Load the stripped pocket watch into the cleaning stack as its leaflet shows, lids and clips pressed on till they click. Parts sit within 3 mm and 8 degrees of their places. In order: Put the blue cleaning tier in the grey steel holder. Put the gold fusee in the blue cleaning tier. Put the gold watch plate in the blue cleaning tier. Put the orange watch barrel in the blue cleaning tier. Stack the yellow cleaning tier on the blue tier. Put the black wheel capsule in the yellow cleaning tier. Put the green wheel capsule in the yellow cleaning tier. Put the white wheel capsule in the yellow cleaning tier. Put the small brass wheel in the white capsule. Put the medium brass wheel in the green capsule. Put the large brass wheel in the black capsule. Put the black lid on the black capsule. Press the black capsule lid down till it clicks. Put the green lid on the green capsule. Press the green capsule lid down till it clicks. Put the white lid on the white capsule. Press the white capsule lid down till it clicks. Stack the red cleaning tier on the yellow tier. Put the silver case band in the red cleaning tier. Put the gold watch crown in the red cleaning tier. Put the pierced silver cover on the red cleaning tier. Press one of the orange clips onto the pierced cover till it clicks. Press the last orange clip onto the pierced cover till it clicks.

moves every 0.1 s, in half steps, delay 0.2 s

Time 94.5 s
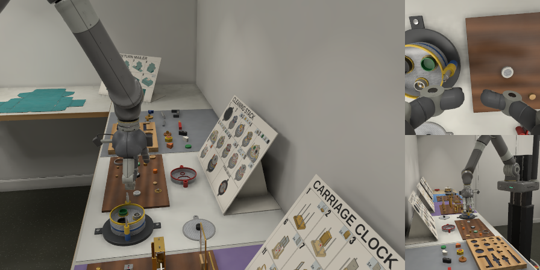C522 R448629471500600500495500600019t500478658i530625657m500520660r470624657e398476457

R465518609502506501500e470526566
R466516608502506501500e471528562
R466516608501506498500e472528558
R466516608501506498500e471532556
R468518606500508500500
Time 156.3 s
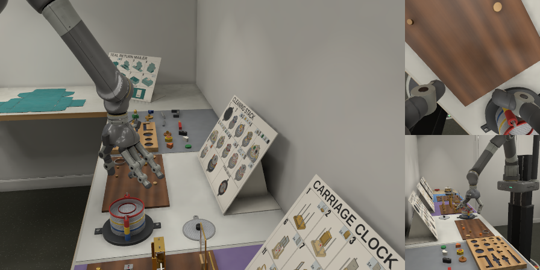C522 R438629485501600499590499456057t500455671i530624657m500535662r470622659e373484484

R466516615500482500500t500498502i500501500m500499499r500502498
R466516615503482500500t500499499
R464518617503482500500t500501494r500503497
R467518613502482501500t500501497i500499501m500499499
R468520606502482501500t500501501i500497503m500496499r500501499
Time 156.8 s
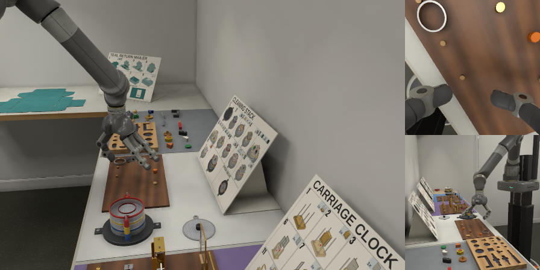C522 R428634517500600500596500472047t500462663i530626656m500533660r470621660e363494495

R478526576503486500500t500501499i500499500m500501500r500503497
R489530541503492500500t500501498r500505496e493534520
R497520516e495520512
R499506504e502502501
Rr500501499
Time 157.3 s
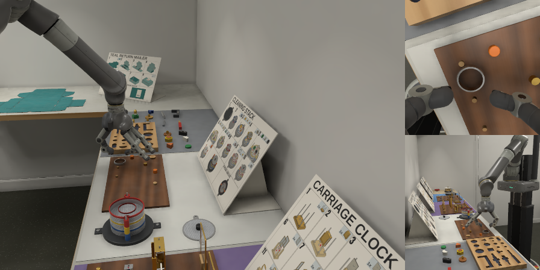C522 R422641538500600500599500485045t500464659i530623658m500533660r470622659e360504502

R500498497500500500500
hold
Ri500500501
R501502498
R501516498i500500501
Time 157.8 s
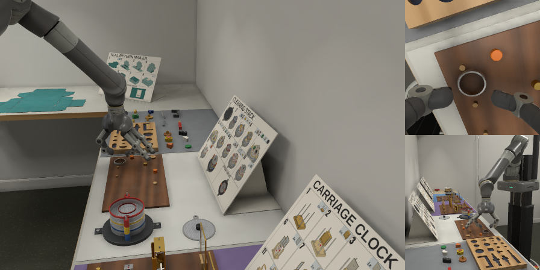C522 R422641538500600500599500485046t500464658i530624656m500533660r470625657e360503502

R500532500
R500534500
R501524498i500501499
R500512497
R500504500
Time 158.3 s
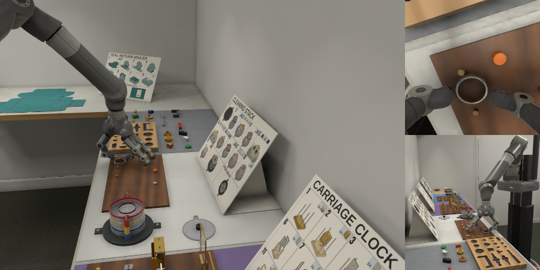C522 R422647538500600500599500485046t500464658i530623658m500533660r470625657e362508504

hold
hold
Rt500503500m500496500
Rm500495500
Rt500503500
Rt500506500m500495500
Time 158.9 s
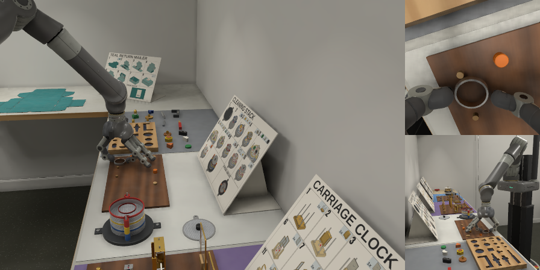C522 R422648538500600500599500485043t500465658i530623658m500532660r470625657e362508504

Rm500495500
Rt500500499m500499500
Rt500501499i500500499m500497499r500498502
Rt500502498i500497503m500495498r500494505
R500498500i500494505r500493506
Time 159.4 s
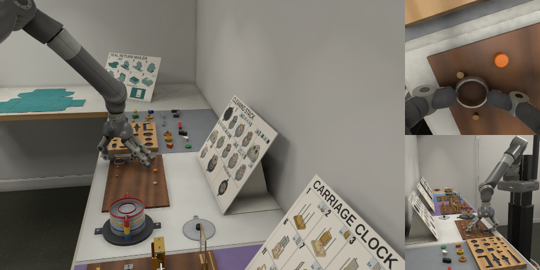C522 R422648538500600500599500485037t500468658i530623658m500528660r470625657e362508504

R500482497t500504499i500495504r500493506
R503464490500498500500i500494504m500494498r500492506
R512456458500492500500i500493505r500492506
R523458423500488500500t500504498i500492505r500493505
R532466404500486500500i500492505r500492505
